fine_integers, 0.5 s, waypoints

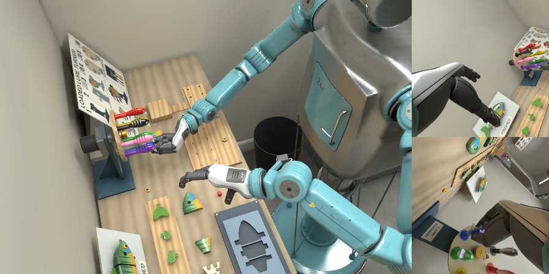R 630 -171 139, 98 -16 -6, 17 98 11, 5, tips 15 31 124, 17 56 125, 7 45 63. L 532 186 363, 45 -25 -86, -74 43 -52, 96, tips 15 12 123, 21 -106 124, 4 -106 125. Base. Camera 622 674 1182, -13 -61 -78, -95 30 -8
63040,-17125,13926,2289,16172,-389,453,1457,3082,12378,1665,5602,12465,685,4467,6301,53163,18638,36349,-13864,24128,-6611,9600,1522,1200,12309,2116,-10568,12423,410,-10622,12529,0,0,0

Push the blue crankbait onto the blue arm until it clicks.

62980,-17315,14126,2178,16122,-486,0,1485,2988,12382,1694,5619,12497,682,4474,6300,53565,18623,36115,-13878,24192,-6536,9600,1522,1200,12309,2116,-10567,12423,410,-10621,12529,34,-23,-1
